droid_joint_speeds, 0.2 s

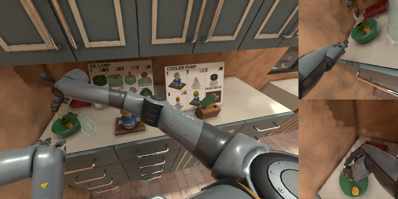R joints 80 -2 -53 54 66 -53 71, 610 319 165, -35 66 -67, 94 24 -25, 0, tips 17 34 123, 24 57 124, 6 45 63, -14 43 57. L joints -11 8 -8 144 -23 -103 37, 396 323 63, 3 4 -100, -76 -64 -5, 29, tips 58 -103 74, 34 -145 95, 6 -153 101, -22 -144 97. Torso joints 647. Base. Head -17 41. Camera 130 -24 529, 72 -22 -66, -30 -96 0

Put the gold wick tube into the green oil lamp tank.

[-0.03, -0.01, -0.03, 0.00, -0.04, 0.01, 0.03, 1.00, 0.000, 0.000, 0.000, 0.000, 0.000, 0.000, 0.000, 0.000, 0.000, 0.000, 0.000, 0.000, 0.00, 0.00, 0.01, 0.00, 0.01, 0.00, 0.00, 0.70, 0.000, 0.000, 0.000, 0.000, 0.000, 0.000, 0.000, 0.000, 0.000, 0.000, 0.000, 0.000, 0.000, 0.000, 0.000, 0.00, 0.00, 0.00]
